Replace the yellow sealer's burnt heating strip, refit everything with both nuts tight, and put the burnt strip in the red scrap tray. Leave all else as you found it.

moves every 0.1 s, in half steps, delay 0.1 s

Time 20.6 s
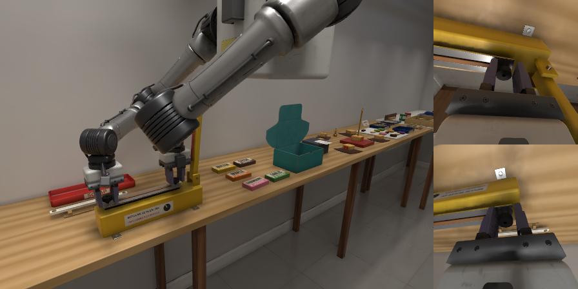C516 R419592418501600500420501440032e434529497 L466592451499600499580501560031e475524373

R530498494 L469500506
R556500452 L445500545
R545502444 L456500552
R508504465 L494500531
R477502497 L522500501e500500500
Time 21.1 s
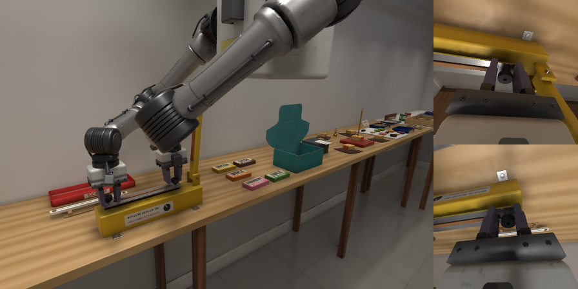C516 R423592415499600499420499440030e436531495 L461592456501600501580499560030e475524378

R477498525 L521500477
R480498531 L515500474
R488500518 L508500485
R499500504
hold
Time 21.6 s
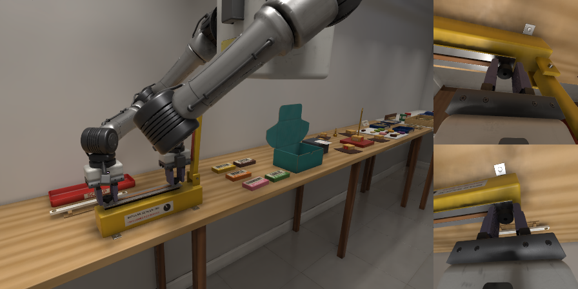C516 R420592418500600500420500440029e435530497 L465592452500600500580500560029e475524374

hold
R500500500500500500471 L500500500500500500471
hold
hold
hold
hold
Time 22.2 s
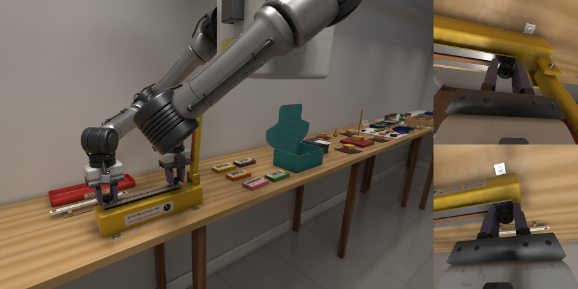C516 R420592418500600499420500440029e435530497 L465592452500600500580500560029e475524374

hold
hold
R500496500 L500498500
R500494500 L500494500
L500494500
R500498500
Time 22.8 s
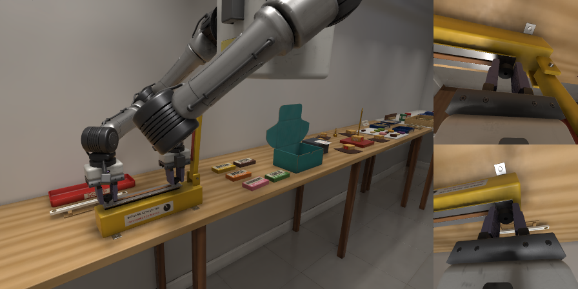C516 R420591418500600499420499440027e435529497 L465591452500600500580500560026e475524374

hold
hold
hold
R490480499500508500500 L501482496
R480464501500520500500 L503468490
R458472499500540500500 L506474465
